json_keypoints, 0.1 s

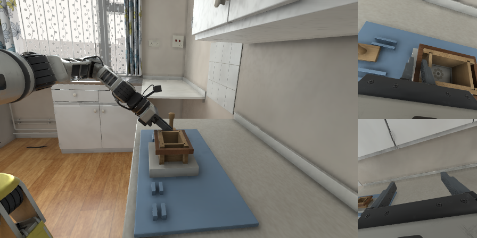R 364 -437 376, 94 33 -7, 33 -94 -3, 110. L 431 356 99, 73 17 -66, 22 -97 0, 19. Base. Camera 505 -344 370, -5 95 -31, 100 7 5
{"right": {"points": [251.5, -476.5, 384.4, 342.8, -375.2, 377.7, 386.0, -497.8, 374.3]}, "left": {"points": [343.4, 336.1, 178.7, 435.1, 337.2, 99.0, 426.4, 375.0, 98.9]}, "base": [0.0, 0.0, 0.000]}

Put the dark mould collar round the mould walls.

{"right": {"points": [251.5, -476.6, 384.3, 342.7, -375.3, 377.6, 385.9, -497.9, 374.3]}, "left": {"points": [343.5, 336.0, 195.2, 435.3, 337.1, 115.5, 426.5, 375.0, 115.4]}}
